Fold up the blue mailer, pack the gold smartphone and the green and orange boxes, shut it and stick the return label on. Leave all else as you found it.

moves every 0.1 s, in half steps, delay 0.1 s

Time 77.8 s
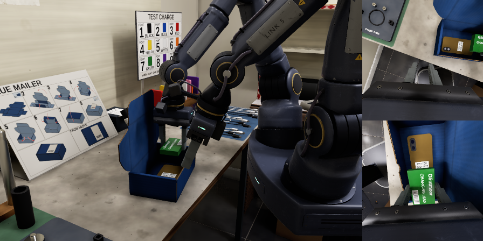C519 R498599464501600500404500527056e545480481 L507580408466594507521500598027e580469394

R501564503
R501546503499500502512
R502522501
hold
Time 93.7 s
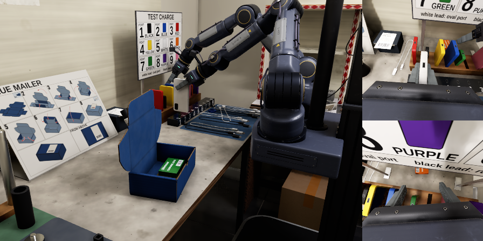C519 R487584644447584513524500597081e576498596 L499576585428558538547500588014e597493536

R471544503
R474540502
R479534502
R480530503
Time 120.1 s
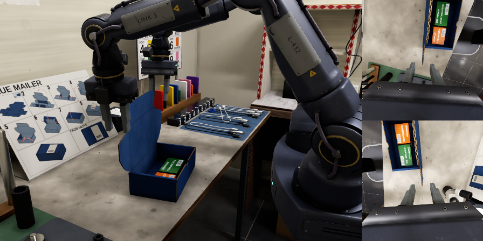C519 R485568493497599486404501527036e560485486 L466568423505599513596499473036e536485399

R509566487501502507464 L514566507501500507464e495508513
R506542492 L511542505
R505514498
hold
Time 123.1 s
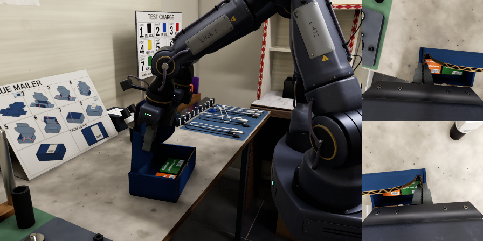C519 R494582478477597507527500596002e573486449 L482582431477597506526500596002e561480422

R522522493510500537500 L523520494511500535500
R521524495510500537500 L521522495510502534500
R521524495510500534500 L519524494510502534500
R520526497511500535500 L519526494509500536500
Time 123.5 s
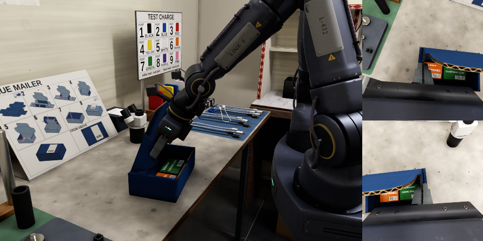C519 R499587476449585514529501596002e581482449 L486587430450585514525499597002e564475412

R518526496511500535500 L517524493509500536500
R516526499510500534500 L513524496510500534500
R514524498509500531522e441526510 L513522497510500532500
R510516498505500521500e459524497 L509514500508500520500
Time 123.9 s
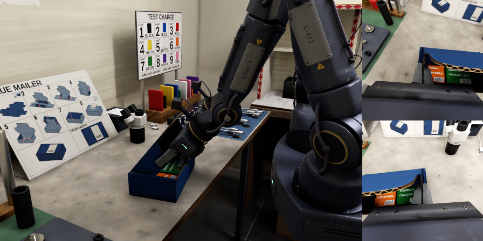C519 R502592475429567520528501596002e575481459 L489592429429568519526500597002e550478402

Re484512496 L504504500
L502498501502500501500
hold
R500500500
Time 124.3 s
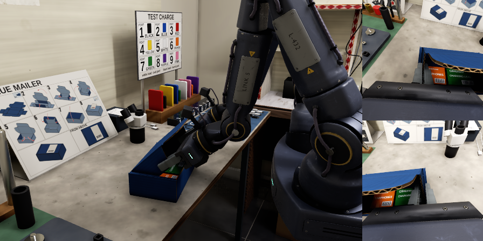C519 R503594475423560521528501596013e570483459 L490594429423560521526499597002e544481405

hold
hold
hold
R536472491
R568448490500500496500
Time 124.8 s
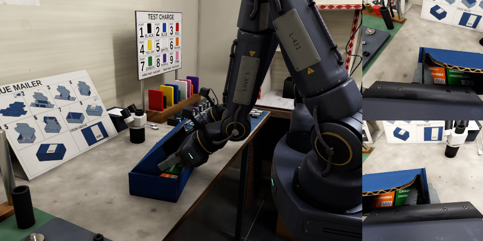C519 R503594475423560522528501596024e570483459 L490594429423560521526499597002e544481405

R571450527496498478500
R556466567492496458500
R532480570491492451500
R511480544491488455500
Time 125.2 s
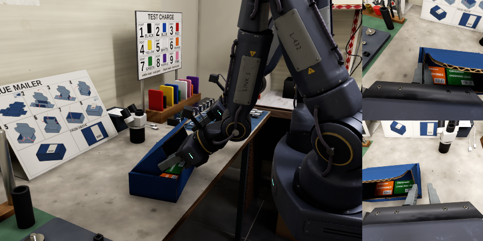C519 R516585481433572519527499596024e589473468 L491594429423560521526499597002e544482405

R502476530492486458503e510518424
R502474526482492457500e481514468
R503476520463498454500e454504524
R504480509445508458500e443498567
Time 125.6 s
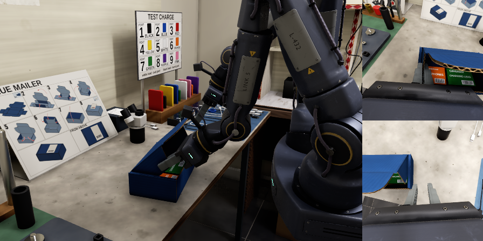C519 R517581488458590507518501598024e593474460 L490594429423560521526499597002e544482405

R505484498435514469500e445500586
R505484489430522475500
R504484484430526480500
R503484481430526482500
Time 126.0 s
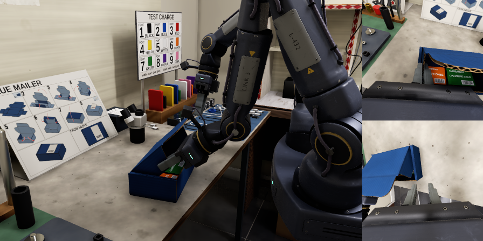C519 R517578489478594474528531591027e582474475 L490594429423561521526499597002e544481405

R501484480431528485500
R500482482430530487500e451526560
R500482482430530487503
R498482481432528488500
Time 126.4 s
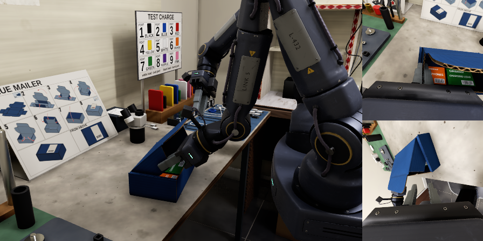C519 R517574485479569431552567552027e573478490 L490594429423560521526499597002e544481405

R496482482435528487500
R494484481438528486500
R492486480443526489500e458540535
R484492461457520492500
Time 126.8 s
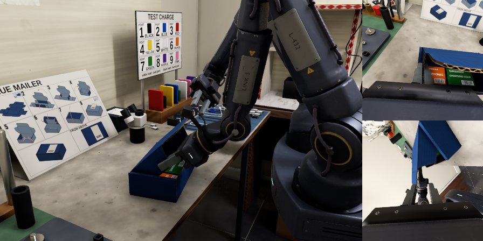C519 R516571481468533411566575504030e564485501 L490594429423560521526499597002e544481405

R470502431473512495500
R468508418487504498500
R473510430496500500470
R484506456500500500500e487504473
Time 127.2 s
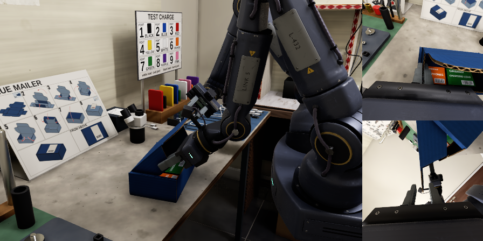C519 R512570471460515410568571482030e557490501 L491594429423560521526499597002e544481405

R494502481
hold
hold
hold
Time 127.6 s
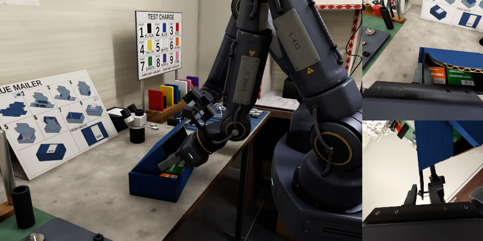C519 R509572464460514410568571481019e555491497 L490594429423560521526499597002e544481405

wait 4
L501498498500500500522
hold
hold
hold
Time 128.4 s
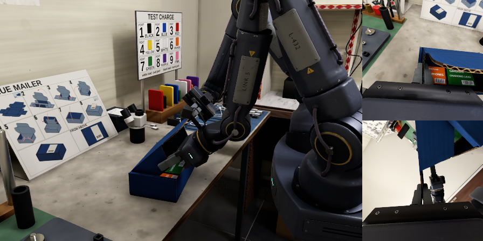C519 R508571464460514410568571481002e555491497 L490594429423560521526499597002e544481405

hold
hold
L510494498
L537472490
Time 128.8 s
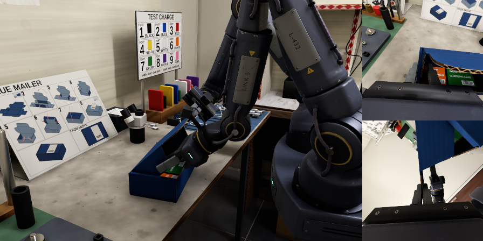C519 R508571464460514410568571481002e555491497 L490594429423560521526499597024e544481405

L558452474497500496500
L543456443492500480500
L516470421488500467500
L498482434487504464500
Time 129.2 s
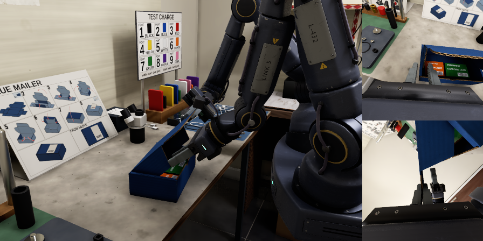C519 R509571464460514410568571481002e555491497 L499587423427565520526500597024e556474394

L494488463487508469500
L491488478488508471500
L489484481490508475500
L486480479489510474500
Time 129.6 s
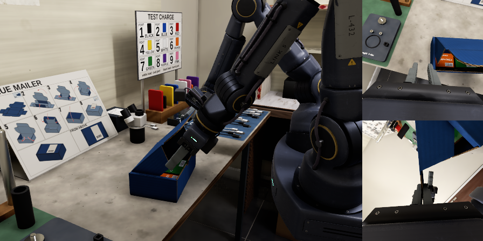C519 R509571464460514410568571481002e555491497 L498584413443581516530502595024e570470389

L481476475481514463500e502516598
R503500499503500504500 L481468472474522453510e476522578
R505506498507500522500 L487458482472542463500e474514534
R508510497512500542500 L495454502479562480518e487500491
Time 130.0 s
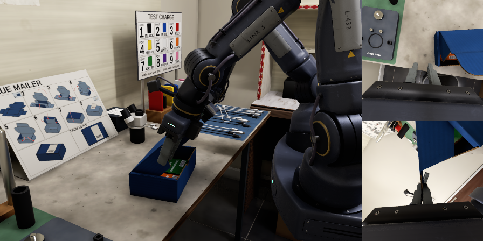C519 R509572464460514410567571481002e555491497 L494578408470595510542504591024e571472408

R511514497515500555500 L499450515482576486500e493494474
R511516497517500556500 L499452520483576489523e492496476
R508516497517500556500 L500452531485578490500e493498483
R505516498517500556500 L504456545485576490506
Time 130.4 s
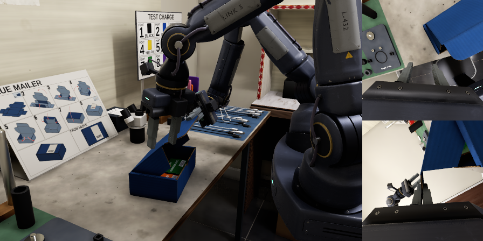C519 R510574463456509410544589488002e552495499 L493570410484599506577508563048e569472404

R503516499516500557500 L514464570487574491500
R503516499516500557500 L520474593490568493504
R503516499516500557500 L526484608494560495500e497508537
R500516500516502557500e479538528 L526496608496552494500e495512545
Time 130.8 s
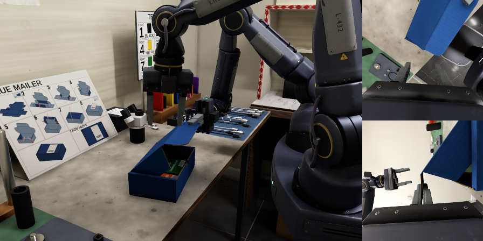C519 R511578463454500411500600500002e547501501 L494561424494600502600506507059e568472405

R497516501516500557500e486536540 L524526598496542494500e484520553
R497516501517500556500e491536545 L519560577498530495500e474526554
R496514503517500556500e490536533 L512584551500516496500e470528554
R495514502516500553500e490534529 L506592528e466530548
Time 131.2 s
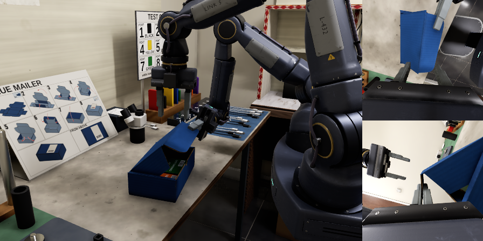C519 R510582463456492411461592511002e543509508 L499566445499600500597501476059e566476416

R497508501510500534500e494524520 L503580511e476524533
R501502498 L504556500503498504500
L504528497
R501498498501500503500 L502508496501500503500
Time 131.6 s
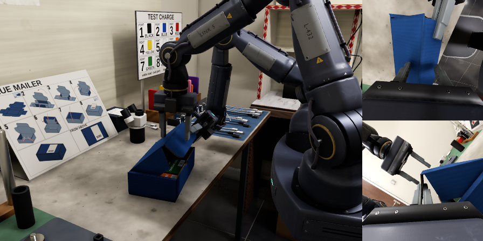C519 R509584464458487410440578517002e542513512 L500583449499600500596501473059e561481423

hold
hold
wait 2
R502496496
R502494496
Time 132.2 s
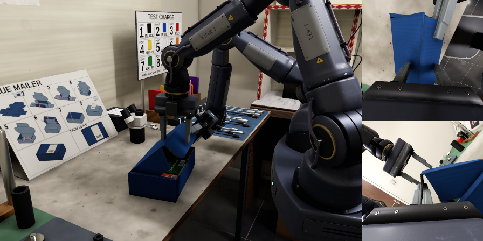C519 R509584464458487410440578517002e542514512 L500584449498600501596502473059e561481423

hold
hold
hold
R502496496499500502516
hold
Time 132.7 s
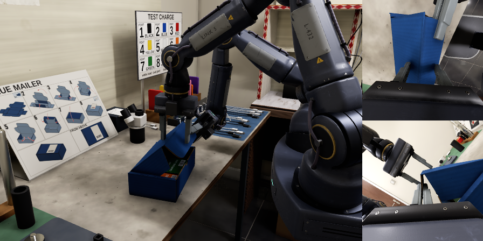C519 R509584463458488410440578517002e542513512 L500584449498600501596503473059e561481423

hold
hold
hold
hold
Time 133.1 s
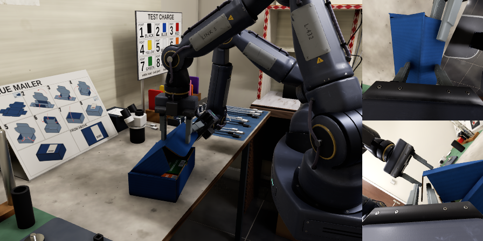C519 R510583463458487410440578517018e542513512 L500584449498600500596502473060e561481423

R511504522
R530508560e520510557
R530510583512494506500e532498561
R511504580533482515497e530474524
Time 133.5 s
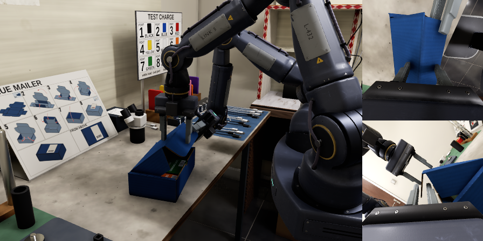C519 R512584469458487410440578517018e544514517 L500584449498600500596502473060e561481423

R488500559552470522500
R470494545562464527500
R461494536566464529500
R457494536566464529500
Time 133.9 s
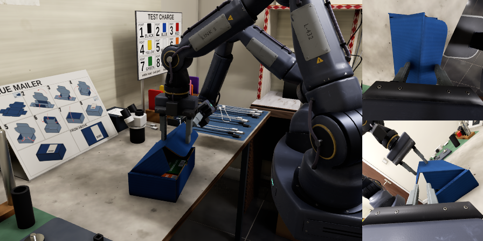C519 R512585482473507404428564525018e549506517 L500584449499600500596501473060e561481423

R450496533569462528495e501466442
R442498526568462526500e493476434
R434506502558466518500e480496434
R426518473543472508500e466520435
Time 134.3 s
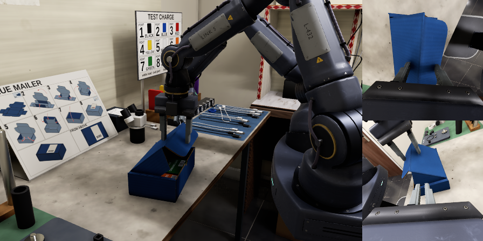C519 R500584490494554416408530526010e550499506 L500584449499600500596501473060e561481423

R424526446529480497497
R428530430514488489500
R431532420507492486500
R437532421504496484500
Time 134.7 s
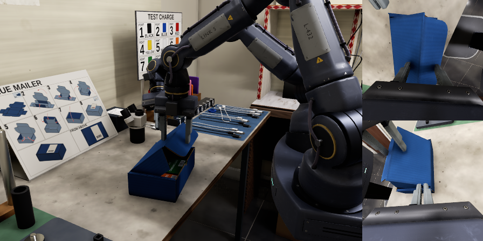C519 R484589481507572431405525516005e541506494 L500584449499600500596501473059e561481423

R437532421503496486495
R438534423505496487500
R456542437504496488500
R487556455502498492500e478572477
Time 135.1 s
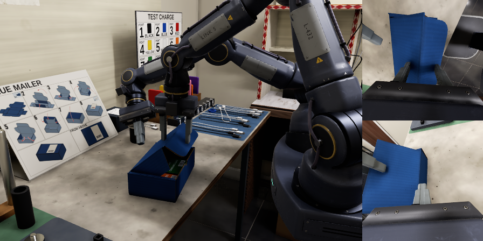C519 R471596465518573434407535514000e532525488 L500584449499600500596501473059e561481423

R515558474
R529544483
R527526491
R515510497
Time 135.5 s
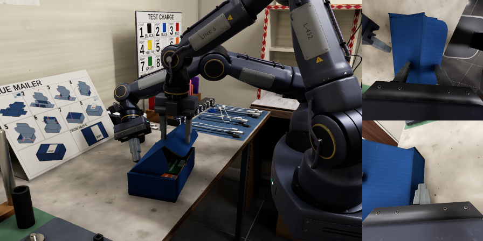C519 R470606459521573435409538513000e529532483 L500584448499600500596502473059e561481423

hold
hold
R501500498 L490512502502500505500
L480524503502502510500
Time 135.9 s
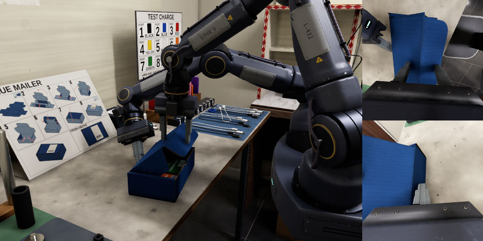C519 R473608458521573435408538513000e530531483 L500584448499600500596501473059e561481423

L478532504502502510500
L483536503503500508500
L490534502504500513500
L496534500506500519500
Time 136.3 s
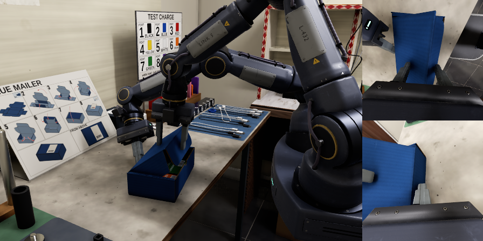C519 R472608458521573435408538513000e530531483 L496589449493600502596507473060e558483425

R504498497 L503530499506500523500
L506522496506500523500
L506512496503500515500
hold
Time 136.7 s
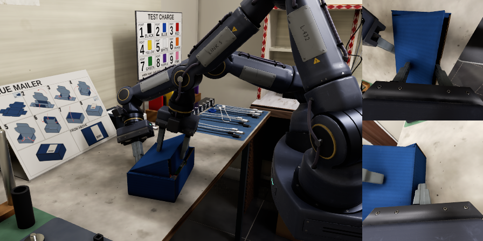C519 R472608458521573435408538513000e530531483 L496595449479598506594522474060e561482426

L503502499
hold
L503502499499500497503
L511504497497502487500
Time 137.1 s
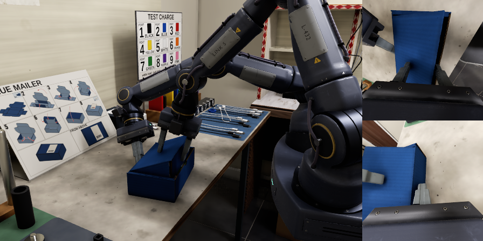C519 R473608458521573435408538513000e530531483 L497596449477597507593524474061e562482426

L519508494494502477507e477514506
L519514494491502469500
L516520495490500468500
L511524497490500470500
